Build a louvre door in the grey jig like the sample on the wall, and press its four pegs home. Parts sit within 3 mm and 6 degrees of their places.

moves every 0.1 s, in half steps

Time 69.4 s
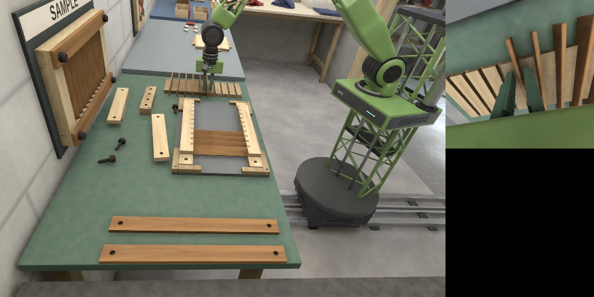C537 R496638538500600500400500493013e564482546

hold
hold
hold
hold
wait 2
R500476500
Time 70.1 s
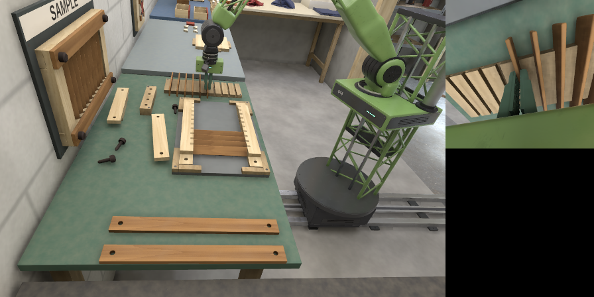C537 R496638538500600500400500493005e564482546

R501450496
R504434480496510494500
R504438457492524488500
R507462434486538482500
R510484416482548480500
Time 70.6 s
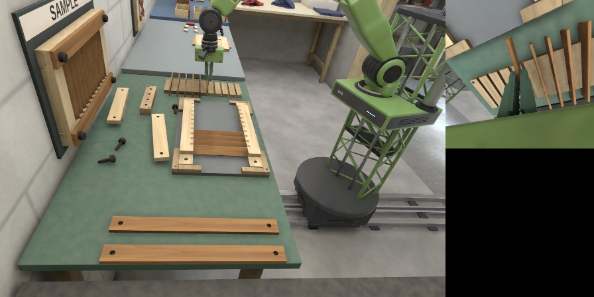C537 R497624529507600493401507510005e570476544

R508500409479550477500
R508498404479552477500
R507498406479552477500
R508498404479552477500
R505498405478554479500
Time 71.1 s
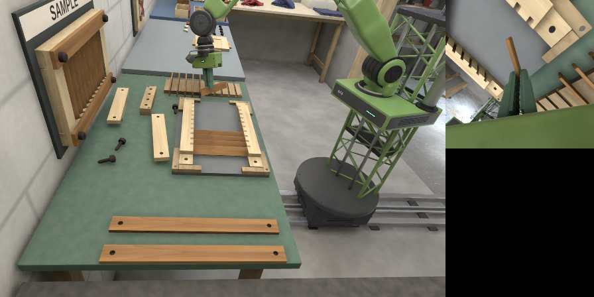C537 R499623504518593469420532550005e566481538

R503498405478554479500
R502498406477552476500
R500498408477552476500
R500496408479552477500
R500494408479552477500
